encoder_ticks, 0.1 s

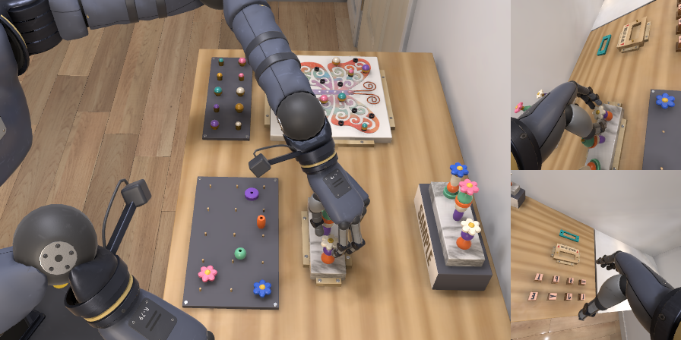R joints 95 45 -75 103 -113 87 -125, 587 -186 244, 0 0 -100, 100 0 0, 96, tips 15 -12 123, 21 106 124, 4 106 125, -13 107 122, -28 104 102. L joints 95 42 -107 87 78 -42 27, 647 182 68, 0 0 -100, -91 42 0, 33, tips 15 -22 124, 25 -69 126, 6 -70 125, -9 -41 59, -21 -39 53. Torso joints 625. Camera 782 -426 890, -28 62 -73, 91 41 0
3129,2560,1196,3217,758,3037,630,96,15,-12,123,21,106,124,4,106,125,-13,107,122,-28,104,102,3130,2529,828,3037,2936,1567,2359,33,15,-22,124,25,-69,126,6,-70,125,-9,-41,59,-21,-39,53,625

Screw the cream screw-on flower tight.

3128,2560,1195,3217,757,3035,630,96,15,-12,123,21,106,124,4,106,125,-13,107,122,-28,104,102,3139,2502,817,3076,2766,1462,2703,34,16,-21,124,24,-71,126,6,-70,125,-9,-41,60,-21,-39,54,625
